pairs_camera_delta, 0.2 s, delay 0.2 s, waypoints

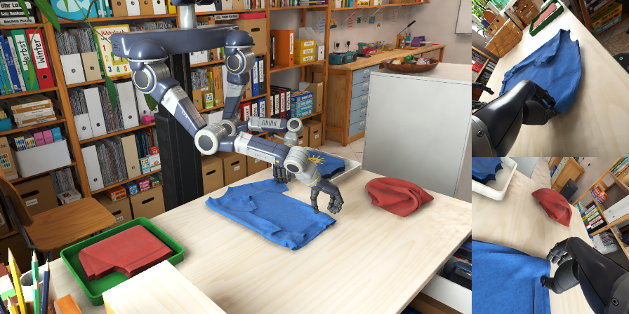R 303 178 1247, 4 92 39, 96 -14 23, 36, tips 15 21 124, 21 72 125, 4 72 125, -13 73 121, -27 75 109. L 190 98 1546, 6 92 38, 55 -35 76, 0, tips 16 -43 125, 23 -56 126, 3 -46 124, -12 -47 122, -28 -49 109. Base. Camera 717, -5 -92 -38

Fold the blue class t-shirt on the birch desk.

R: position x=+0 y=+0 z=+0 rotation rx=+0.2 ry=-0.1 rz=+0.2 thumb thumb_x=+0 thumb_y=+0 thumb_z=+0 index index_x=+0 index_y=+1 index_z=+0 middle middle_x=+0 middle_y=+0 middle_z=+0 ring ring_x=+0 ring_y=+0 ring_z=+0 little little_x=+0 little_y=+0 little_z=+0 | L: thumb thumb_x=+3 thumb_y=-32 thumb_z=-17 index index_x=-4 index_y=+19 index_z=-8 middle middle_x=+2 middle_y=+6 middle_z=-4 ring ring_x=+0 ring_y=-1 ring_z=+0 little little_x=+0 little_y=-1 little_z=+0 | base forward=-1 left=+0 turn_left=+0.0
